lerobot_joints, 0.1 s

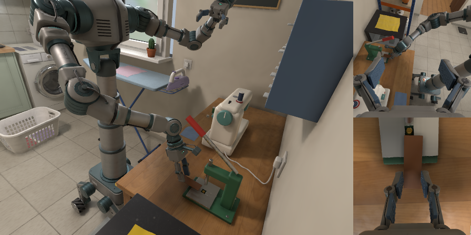R joints 52 18 -84 65 -144 57 -121, 581 -96 52, 40 -1 -92, 4 -100 3, 33. L joints 58 52 -20 103 -58 89 -25, 441 208 607, 3 -88 -47, -98 -12 15, 96. Torso joints 535. Camera 823 -604 634, -45 75 -49, 83 56 9
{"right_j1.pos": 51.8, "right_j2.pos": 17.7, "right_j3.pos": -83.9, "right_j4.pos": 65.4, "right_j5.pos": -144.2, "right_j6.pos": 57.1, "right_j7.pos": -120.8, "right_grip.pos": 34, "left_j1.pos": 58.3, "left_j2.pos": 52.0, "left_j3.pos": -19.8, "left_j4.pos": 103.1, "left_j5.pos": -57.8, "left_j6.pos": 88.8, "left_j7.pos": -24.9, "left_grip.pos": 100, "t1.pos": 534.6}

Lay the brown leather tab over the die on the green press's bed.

{"right_j1.pos": 52.0, "right_j2.pos": 17.2, "right_j3.pos": -83.9, "right_j4.pos": 64.1, "right_j5.pos": -144.0, "right_j6.pos": 56.2, "right_j7.pos": -121.5, "right_grip.pos": 0, "left_j1.pos": 58.2, "left_j2.pos": 52.0, "left_j3.pos": -19.7, "left_j4.pos": 103.3, "left_j5.pos": -57.8, "left_j6.pos": 88.7, "left_j7.pos": -24.8, "left_grip.pos": 100, "t1.pos": 534.6}
